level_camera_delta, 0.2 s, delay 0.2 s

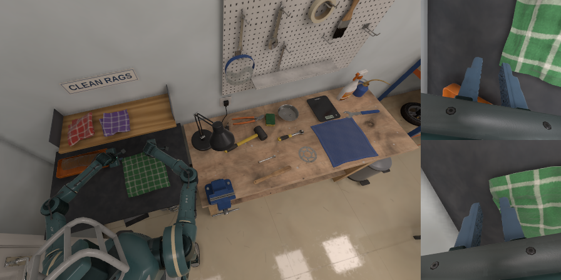R -418 1157 569, -18 87 45, 19 48 -86, 24. L -643 1156 513, -7 88 47, 24 48 -85, 24. Base. Camera 1218, -4 88 47, 100 4 0

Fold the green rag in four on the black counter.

R514471446487499495534 L513471446486500499534
